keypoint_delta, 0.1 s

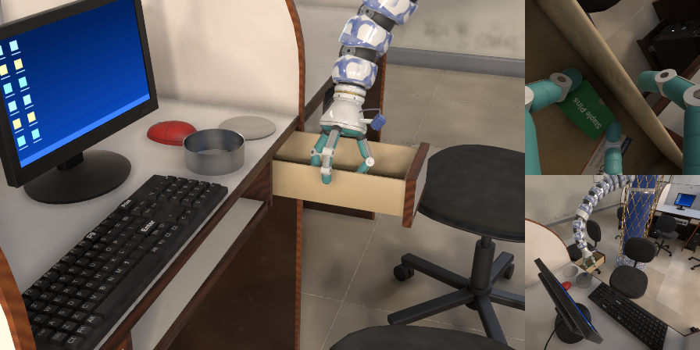R 129 633 1212, -21 86 -47, -97 -25 -3, 63, tips 0 -41 147, 31 18 146, -35 21 147. Camera 1333, 0 46 89, 100 1 0

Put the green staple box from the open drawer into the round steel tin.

R499500501483495499517504500t500509499i493496499m511491498
